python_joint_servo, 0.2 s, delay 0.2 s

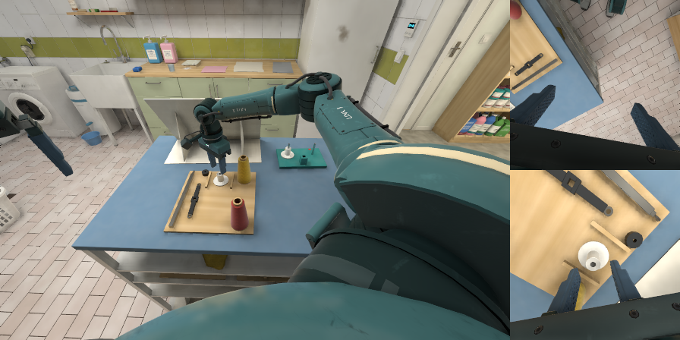R joints 94 45 -109 77 -84 76 -64, 540 -308 77, -1 0 -100, 100 7 -1, 44. L joints 116 22 -93 86 -67 98 -115, 460 69 318, 0 0 -100, 0 100 0, 110. Torso joints 435. Base. Head -44 42. Camera 90 -58 509, 54 -52 -67, -69 -72 0
right.servo_j([1.642, 0.793, -1.898, 1.345, -1.458, 1.322, -1.113])
right.gripper.move(0.044)
left.servo_j([2.020, 0.390, -1.630, 1.499, -1.163, 1.710, -2.014])
left.gripper.move(0.110)
torso.move(0.435)
base.move(0.000, 0.000, 0.000)
head.move(-0.766, 0.731)

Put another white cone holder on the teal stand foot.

right.servo_j([1.566, 0.784, -1.909, 1.328, -1.492, 1.242, -1.123])
